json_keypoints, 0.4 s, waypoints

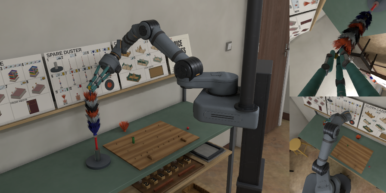R 695 133 440, 21 79 -57, -16 -55 -82, 18. Base. Camera -136 1270 888, 40 -85 -35, -91 -41 -4
{"arm": {"points": [669.4, 38.1, 509.2, 697.6, 143.4, 455.7, 691.5, 122.6, 424.9]}, "base": [0.0, 0.0, 0.000]}

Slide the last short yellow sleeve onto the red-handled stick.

{"arm": {"points": [669.3, 38.1, 493.6, 697.3, 142.8, 439.0, 691.6, 123.4, 410.2]}, "base": [0.1, -0.1, 0.000]}
